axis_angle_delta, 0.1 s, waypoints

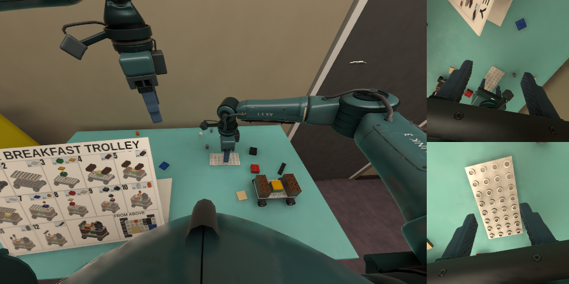R 486 -74 47, 0 -1 -100, 100 -2 0, 60. L 410 118 316, 0 0 -100, 96 29 0, 68. Base. Head -3 46. Camera 110 -4 501, 70 -4 -72, -5 -100 0

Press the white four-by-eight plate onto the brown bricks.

right position: 0.1 0.0 -2.4; rotation: -0.52 0.85 -0.06 0.1
left position: 0.0 0.0 0.0; rotation: -0.02 0.32 -0.95 0.5
base: 0.0 0.0 0.0
head: 0.6 0.1
